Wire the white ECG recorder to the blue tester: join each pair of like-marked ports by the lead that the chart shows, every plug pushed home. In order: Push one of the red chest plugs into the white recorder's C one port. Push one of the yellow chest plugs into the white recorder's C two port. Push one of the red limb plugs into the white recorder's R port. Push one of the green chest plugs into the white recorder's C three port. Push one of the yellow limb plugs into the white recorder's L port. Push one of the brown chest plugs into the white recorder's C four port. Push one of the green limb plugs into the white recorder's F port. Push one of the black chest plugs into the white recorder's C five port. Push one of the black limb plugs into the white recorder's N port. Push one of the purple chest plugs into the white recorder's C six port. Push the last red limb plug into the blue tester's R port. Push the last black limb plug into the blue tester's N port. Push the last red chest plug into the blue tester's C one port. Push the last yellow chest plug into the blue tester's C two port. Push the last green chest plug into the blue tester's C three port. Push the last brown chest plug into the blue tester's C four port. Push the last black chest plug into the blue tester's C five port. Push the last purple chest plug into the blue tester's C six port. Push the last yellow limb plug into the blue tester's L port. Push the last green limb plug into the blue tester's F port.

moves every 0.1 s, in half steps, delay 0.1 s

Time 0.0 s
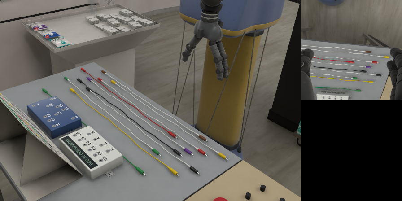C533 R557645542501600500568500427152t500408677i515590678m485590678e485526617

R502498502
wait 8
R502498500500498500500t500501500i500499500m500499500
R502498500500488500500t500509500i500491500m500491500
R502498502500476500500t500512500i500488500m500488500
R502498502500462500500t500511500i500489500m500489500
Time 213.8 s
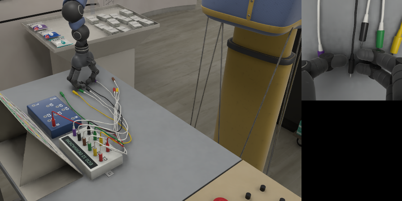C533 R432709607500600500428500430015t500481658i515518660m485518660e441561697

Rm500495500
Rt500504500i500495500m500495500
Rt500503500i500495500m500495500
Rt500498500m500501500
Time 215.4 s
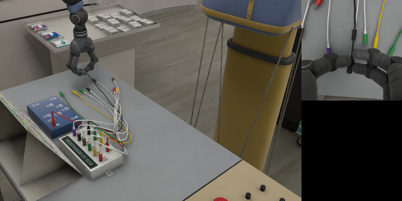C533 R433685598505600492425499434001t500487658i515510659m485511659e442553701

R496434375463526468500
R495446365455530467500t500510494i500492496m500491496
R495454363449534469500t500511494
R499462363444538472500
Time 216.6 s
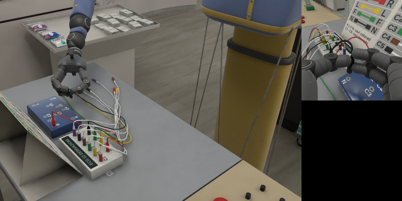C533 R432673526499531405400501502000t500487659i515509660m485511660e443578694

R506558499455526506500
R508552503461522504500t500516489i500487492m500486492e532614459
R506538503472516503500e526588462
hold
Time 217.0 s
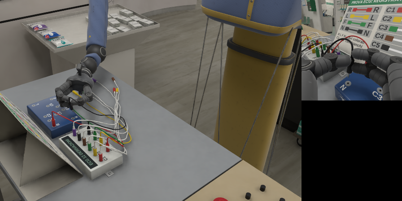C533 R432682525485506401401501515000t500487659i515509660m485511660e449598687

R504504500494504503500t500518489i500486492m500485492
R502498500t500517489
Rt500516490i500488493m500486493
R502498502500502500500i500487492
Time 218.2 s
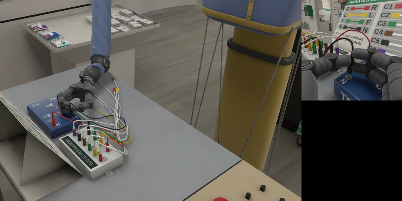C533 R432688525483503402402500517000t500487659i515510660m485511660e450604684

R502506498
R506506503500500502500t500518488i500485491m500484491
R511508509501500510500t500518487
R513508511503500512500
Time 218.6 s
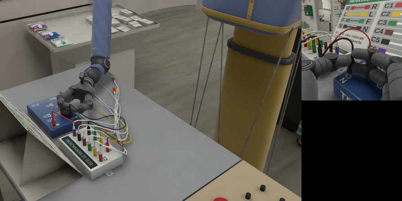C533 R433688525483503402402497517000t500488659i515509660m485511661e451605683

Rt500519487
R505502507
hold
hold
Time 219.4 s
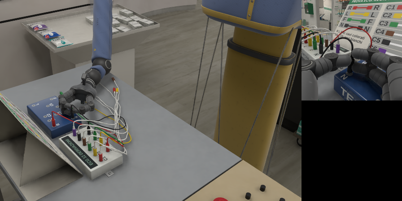C533 R433690525482502402402494517000t500488660i515509661m485511661e451606683

R505522507
R504518504
hold
hold
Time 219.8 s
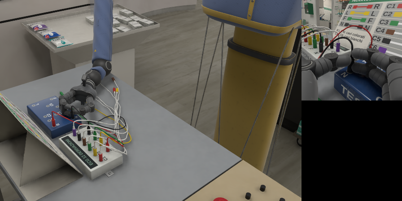C533 R433691525482502402402494517000t500487660i515509661m485511661e452607683

R504512504
R506504505
hold
R506504505
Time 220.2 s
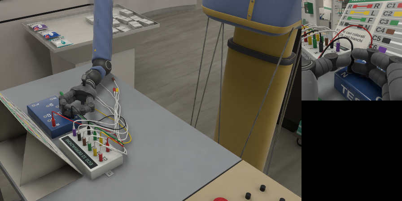C533 R433691526482503402402494517000t500487660i515509661m485511661e452607683

hold
hold
Rt500518487i500487491m500485490
Rt500507493i500496495m500494494
R504504504t500495499i500507499m500506498
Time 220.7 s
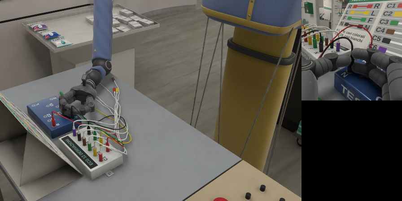C533 R433691526482503402402494517000t500487660i515509661m485511661e452606683

Rt500490501i500511500m500509499
Rt500490501i500512501m500510500
Rt500493500i500508501
Rt500498499i500503500m500503500
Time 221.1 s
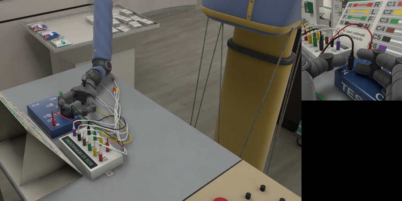C533 R433692526482503402402494517020t500477660i515521660m485521660e452606683

hold
R504494504t500501499m500499500
R505492515e497490506
R506490523e497486510
R506490525
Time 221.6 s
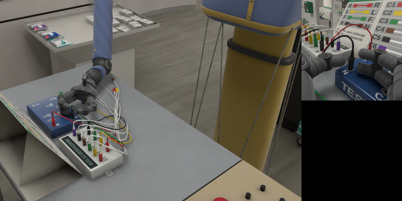C533 R434691528482503402402494517020t500478658i515521660m485521660e451604685

R506492519
hold
hold
hold
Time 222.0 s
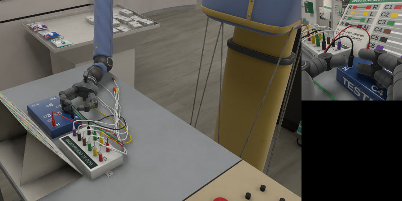C533 R434690531482503402402494517020t500478658i515521660m485520660e451603687

hold
R503472506508500501500t500499500m500501500
R505446515516500498500
R504416522526500497500
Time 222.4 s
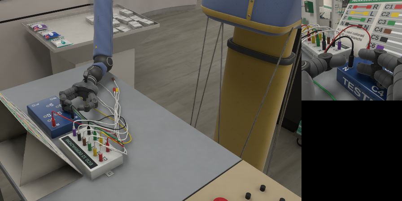C533 R434687532482507402402493517021t500478658i515521660m485521660e450597691

R507402527533498495500
R513402535541492494500
R518414542547486493500
R520436546551478493500
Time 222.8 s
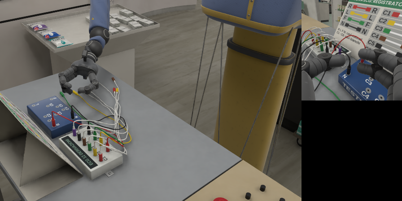C533 R436669538485532406401494514022t500477658i515521660m485521660e447570705

R523464549551472495500
R525484551553468497500
R525488551552466499500
R527490551554466501500
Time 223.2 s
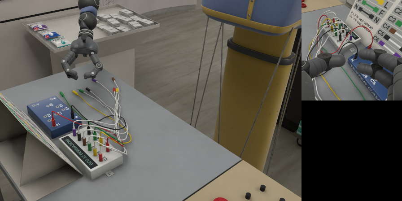C533 R442664549502563422400495493022t500477658i515521660m485521660e448556711

R533492553556466505500
R537496558559466510500e467496447
R543504571561468514500
R556518588563470518500
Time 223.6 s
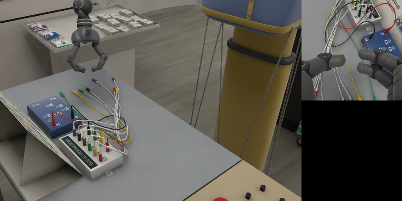C533 R448664561513587452405497469022t500477658i515521660m485521660e443554703

R562534603559478518500
R564550607549488517500
R562558603537496514500
R559564594529500511500e496522482
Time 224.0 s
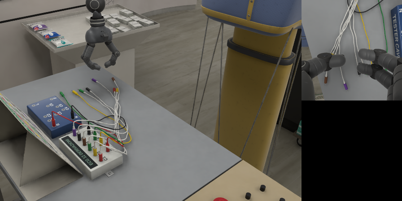C533 R460673583505599487410499456022t500477658i515521660m485521660e440558696

R547566575523502510500
R526562539
R511548513
R504524502504500500500
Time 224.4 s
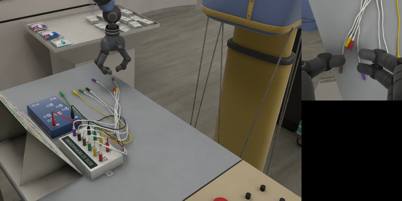C533 R468686596500600499410500457022t500477658i515521660m485521660e439563693

hold
hold
hold
R507520489500504500500
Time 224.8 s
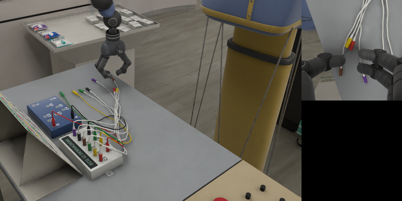C533 R468688596500600500410500457022t500477658i515521660m485521660e439564692

R508544477500508500500
R509564467500510500500
R510570463498510500500
R508560477e499530474
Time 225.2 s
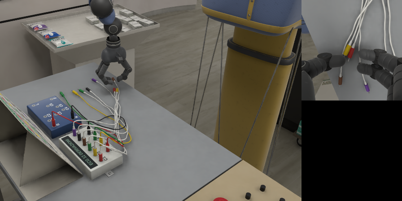C533 R469699591501600501407501462022t500477658i515521660m485521660e437572684

R504544496500504502500
R499520512
R496506520
R495504514
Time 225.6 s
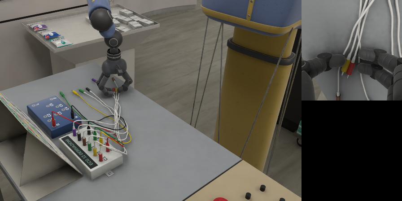C533 R469707590500600501406500465022t500477658i515521660m485521660e437575682

R496510504
R500508500
R502506500i500501501
R502506500t500500501i500502501
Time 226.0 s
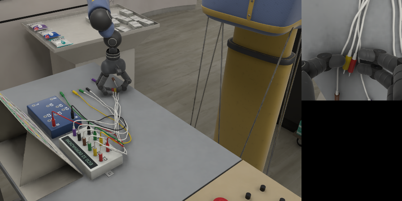C533 R468708592500600500406500465021t500477658i515520659m485520659e438574684

Ri500502502m500502502
Ri500503502
hold
Rm500503502
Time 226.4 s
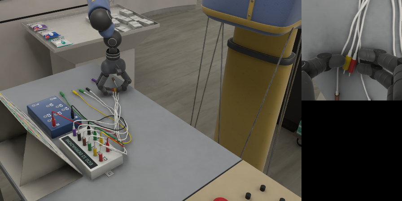C533 R468708592500600500406500465021t500477658i515520659m485520659e438574684

Rt500500502i500503503
Rm500503503
R502494500i500504503
R502468500t500500502i500504503m500503503
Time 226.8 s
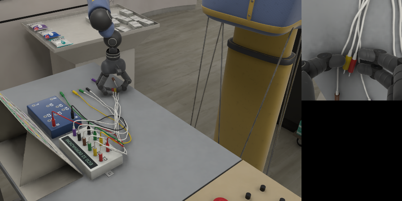C533 R468708592500600500406500465021t500477658i515521659m485521660e438574684

R502440500
R504418504t500500499i500499499m500500499
R505418515m500499498
R506434525i500498498
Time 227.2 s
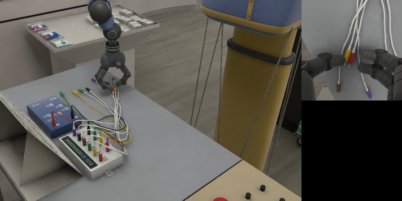C533 R468695593500600500406500465024t500477659i515523661m485523661e438568689

R503456526m500499499
R503480514
R502494504
hold
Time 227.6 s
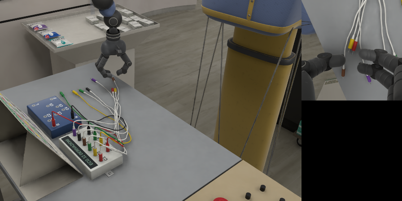C533 R468688597500600500406500465022t500477659i515522660m485522660e439564693

hold
R503524486e495510485
R503554472500498500500e491526467
R500574462e490540457
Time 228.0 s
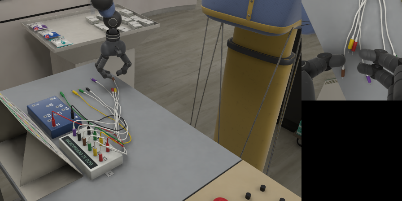C533 R468692595500600500407500464022t500477659i515522660m485522660e438567688

R500576464
R501558488
R501534510
R498518516
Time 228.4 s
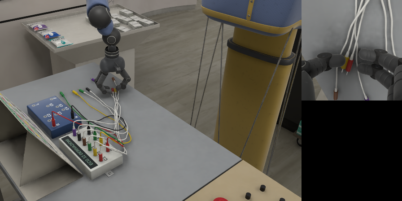C533 R467706590501600501407501464022t500478658i515522660m485522660e438574683

R497518512
R495516506t500497504
Rt500496506
Rt500495508
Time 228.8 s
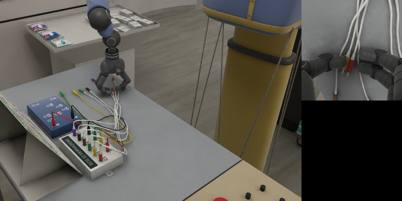C533 R467707591501600501407501464019t500480653i515522660m485522660e438574683

Rt500494508
Rt500494509
R500510502498498502500t500494510
R502508500t500497508i500496500m500496500
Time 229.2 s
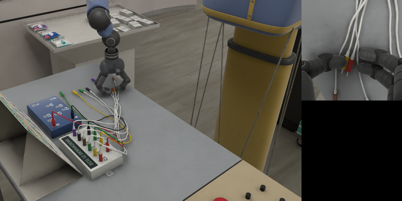C533 R467707591501600501407501464020t500479654i515522660m485522660e438574683

Rt500499505i500495500m500495500
Rt500500503m500495500
Ri500495500m500495500
Ri500495500m500495500
